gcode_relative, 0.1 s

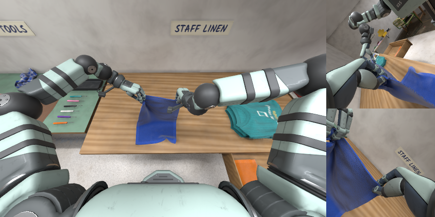R 478 -72 1081, 23 12 -96, 97 6 24, 0, tips 13 32 106, 18 43 106, 8 44 106, -10 38 102. L 480 117 1080, -7 -30 -95, 24 92 -31, 0, tips 11 -40 102, 18 -47 106, 3 -49 106, -10 -41 102. Base. Head 0 55. Camera 127 1 1517, 57 0 -82, 0 -100 0

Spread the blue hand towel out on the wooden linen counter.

T1 G91 G1 X4.4 Y0.2 Z-6.2 A-0.2 B-0.2 C-0.2 S0.0
T2 G91 G1 X5.6 Y0.0 Z-5.0
